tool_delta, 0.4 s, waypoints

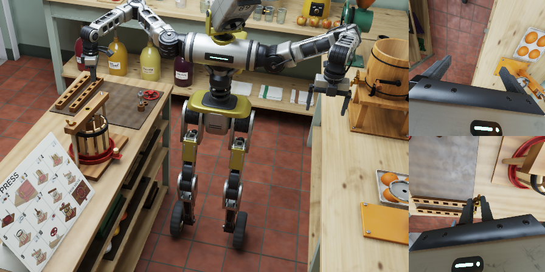R -440 1024 1769, -1 100 0, 8 0 -100, 17. L 468 846 1321, 0 100 0, 98 0 -20, 110. Base. Camera 1273, 3 60 80, 100 -5 0

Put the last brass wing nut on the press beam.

R532588468499500480483 L500500500
